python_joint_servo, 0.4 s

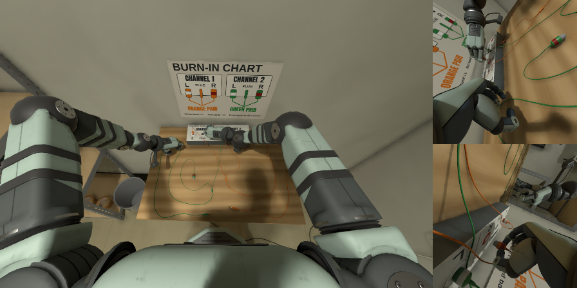R joints 90 -6 5 65 -43 24 -118, 630 25 78, 85 16 -49, -18 98 2, 4, tips 15 27 90, 16 48 91, 6 38 55, -9 35 48. L joints 105 25 9 92 -20 3 -82, 524 203 39, 13 8 -99, -54 84 -1, 13, tips 14 -21 91, 14 -58 92, 5 -36 62, -8 -34 56. Torso joints 804. Base. Head 0 57. Camera 126 1 723, 54 0 -84, 0 -100 0
right.servo_j([1.568, -0.097, 0.085, 1.128, -0.757, 0.411, -2.053])
right.gripper.move(0.004)
right.move_thumb(0.015, 0.027, 0.090)
right.move_index(0.016, 0.048, 0.091)
right.move_middle(0.006, 0.038, 0.055)
right.move_ring(-0.009, 0.035, 0.048)
left.servo_j([1.828, 0.434, 0.160, 1.604, -0.357, 0.044, -1.433])
left.gripper.move(0.013)
left.move_thumb(0.014, -0.021, 0.091)
left.move_index(0.014, -0.058, 0.092)
left.move_middle(0.005, -0.036, 0.062)
left.move_ring(-0.008, -0.034, 0.056)
torso.move(0.804)
base.move(0.000, 0.000, 0.000)
head.move(-0.001, 0.998)

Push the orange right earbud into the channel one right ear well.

right.servo_j([1.511, -0.098, 0.078, 1.062, -0.758, 0.402, -2.048])
right.gripper.move(0.000)
right.move_thumb(0.015, 0.031, 0.089)
right.move_index(0.016, 0.046, 0.090)
left.move_thumb(0.015, -0.021, 0.091)
left.move_index(0.014, -0.057, 0.092)
left.move_ring(-0.008, -0.034, 0.055)
